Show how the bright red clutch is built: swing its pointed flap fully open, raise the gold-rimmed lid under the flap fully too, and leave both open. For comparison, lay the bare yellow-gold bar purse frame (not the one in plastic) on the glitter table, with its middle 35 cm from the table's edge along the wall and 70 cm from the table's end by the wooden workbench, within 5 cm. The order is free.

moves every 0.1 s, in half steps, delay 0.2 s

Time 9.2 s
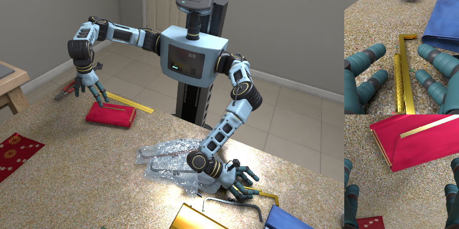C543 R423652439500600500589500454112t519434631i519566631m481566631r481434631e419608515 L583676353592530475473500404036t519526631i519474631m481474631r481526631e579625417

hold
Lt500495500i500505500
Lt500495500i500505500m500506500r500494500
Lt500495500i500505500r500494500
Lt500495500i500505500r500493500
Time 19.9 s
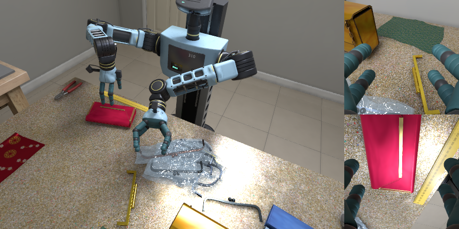C543 R443651446500600500512500599099t519442631i519558631m481558631r481442631e417611516 L492639363491531405400500510070t519543631i519457631m481457631r481543631e569598428

R513544574
R513544574502504499500
R511544562
R511544549
R507544532
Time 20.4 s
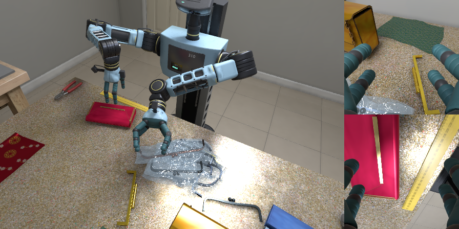C543 R446659458499600499514501599099t519442631i519558631m481558631r481442631e413616527 L492639363491531405400500510070t519543631i519457631m481457631r481543631e569598428

R504544518
R500540506499498498500
R499532503499494498500e498508505
R493520498499484498500e499504503
R489508498499472498500e499504503
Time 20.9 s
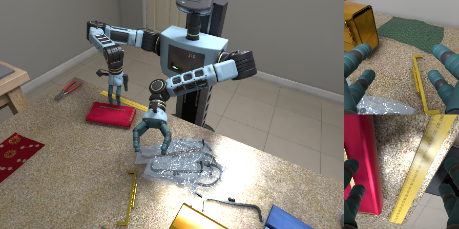C543 R446669463500600500514500599099t519442631i519558631m481558631r481442631e411620531 L492639363491531405400500510070t519543631i519457631m481457631r481543631e569598428

R483506495501464497500e500502500
R480506492502460499500e499504498
R480506490501458502500
R483506487502460506500t500496500
R487506488501468510500t500493499
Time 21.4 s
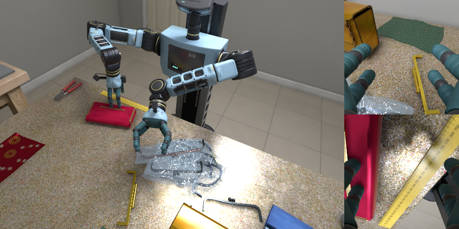C543 R443670463501600499490501600095t519446632i519558631m481558631r481441631e411620533 L492639364491531405400500510070t519543631i519457631m481457631r481543631e569598427

R494504489501478515500t500490499
R497504491498484518500t500487498r500502501
R500502494497488520500t501487497
R501502496495488523500t501487497r500504501
R503498497495490523500t501489497r500506502
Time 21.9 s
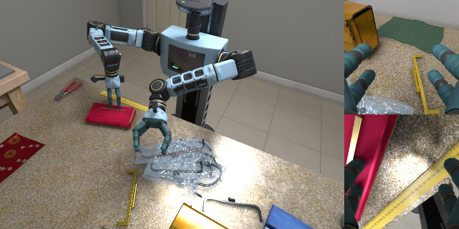C543 R440670461492600496471502596096t518446633i519558631m481558631r481438630e411620531 L492639363491531405400500510070t519543631i519457631m481457631r481543631e569598427

R504492494498500518500t501489496r500508502
R507484489501514510500r500509502
R509474484504526501500t500503500i500494501m500494501r500509502
R512468479504532494500t499514503i500485502m500485502r500515502
R515464469502534489500t499507503i500501500m500501500r500497500
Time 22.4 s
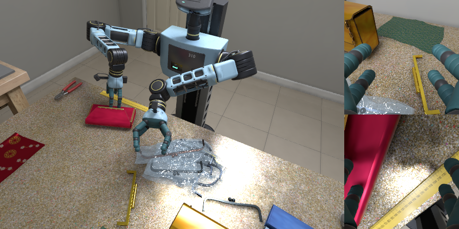C543 R440669459481598494472501596107t519435629i519558631m481558631r481443631e412618527 L492639363491531405400500510070t519543631i519457631m481457631r481543631e569598427

R514464461502536487500t500502501
R512466449501536485500
R509470440498534484500t500497499
R505478428498530484500t500499499r500498499e524488447
R501488425498524484500
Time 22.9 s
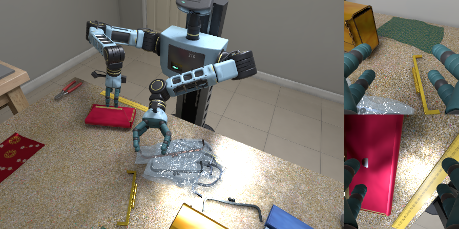C543 R443661450489599500499499600098t519443632i519557632m481557632r481443632e416614517 L492639363491531405400500510070t519543631i519457631m481457631r481543631e569598428

R500500432498520488500
R499512448497514492500
R500512470497508497500
hold
hold
